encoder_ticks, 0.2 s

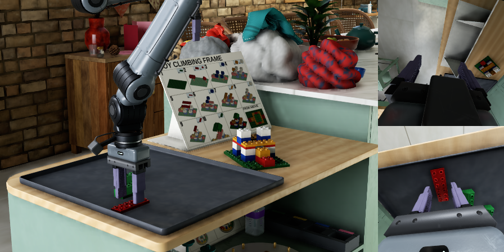R joints -25 52 -86 84 25 -28 73, -136 -335 34, 0 0 -100, -3 100 0, 49. L joints 23 -6 -13 82 1 -106 13, 546 118 326, 0 0 -100, 0 -100 0, 94. Torso joints 683. Base. Camera -1076 -1389 540, 72 66 -24, 68 -74 0
1766,2638,1066,2999,2335,1727,2879,49,2312,1985,1895,2977,2061,848,2201,94,683,0,0,2048

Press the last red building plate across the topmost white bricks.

1772,2616,1073,2960,2319,1741,2887,49,2312,1985,1895,2977,2061,848,2201,94,683,0,0,2048
